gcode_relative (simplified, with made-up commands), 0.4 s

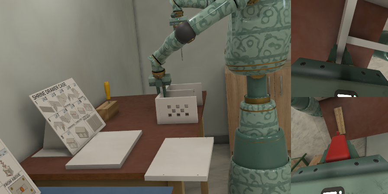R 412 -391 1193, -1 0 -100, 100 0 -1, 42. L 483 32 910, 1 -25 -97, -100 1 -1, 17. Base. Camera 147 1802 1297, 23 -95 -21, -97 -21 -11

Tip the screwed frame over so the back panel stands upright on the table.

T1 G91 G1 X0.0 Y0.0 Z0.0 A0.0 B0.0 C0.0 S31.8
T2 G91 G1 X-0.3 Y-0.1 Z-4.3 A-0.3 B0.1 C0.0 S0.0
